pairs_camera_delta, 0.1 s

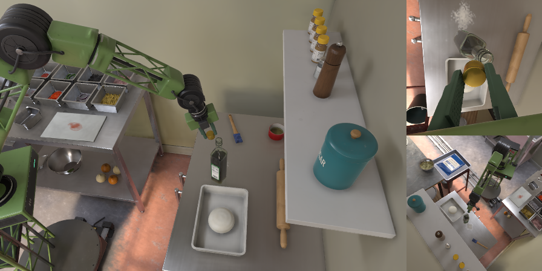R 29 -1 1087, 31 59 75, 93 -36 -10, 31. Camera 1141, -4 -66 -75

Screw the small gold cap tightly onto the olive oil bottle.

position x=+0 y=+0 z=+0 rotation rx=-6.3 ry=-11.8 rz=-15.2 grip=-31
